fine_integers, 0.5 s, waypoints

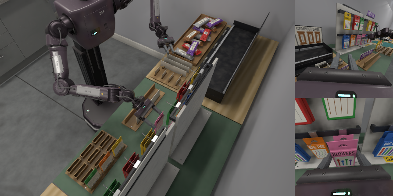R 729 -125 166, 89 17 -42, 19 -98 0, 76. L 434 327 178, 87 -50 -6, -50 -87 0, 26. Base. Camera 1084 -568 1153, -41 42 -81, 72 69 0
72869,-12453,16558,-25585,-2449,-16265,7600,43426,32651,17828,19901,-5339,18771,2573,0,0,0

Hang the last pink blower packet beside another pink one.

73578,-12326,16358,-25659,-2309,-16264,7403,43336,32489,17916,19899,-5364,18776,2573,43,16,1
